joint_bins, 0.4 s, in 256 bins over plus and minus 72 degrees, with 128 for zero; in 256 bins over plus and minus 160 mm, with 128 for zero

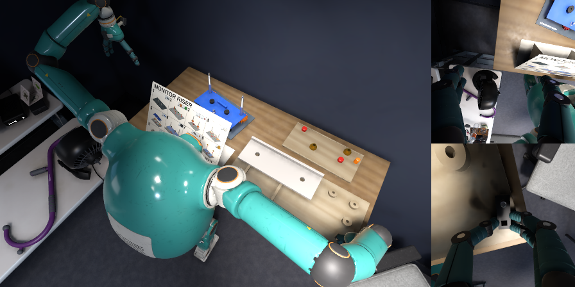R joints 89 133 -123 96 -67 51 -100, 140 -680 865, 1 0 -100, -38 -92 -1, 15, tips 0 -15 144, 12 18 146, -12 18 146. L joints 148 104 -102 104 -61 115 -58, 332 410 1216, -1 -1 -100, 0 -100 1, 126, tips 0 75 145, 12 -74 147, -12 -74 147. Torso joints 465. Base. Camera -220 -358 1876, 46 28 -84, 48 -88 -3

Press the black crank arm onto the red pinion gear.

129 128 137 129 125 137 136 2 128 128 128 128 128 128 128 128 128 128 128 128 128 128 128 128 255 128 128 128 128 128 128 128 128 128 127 128 128 128
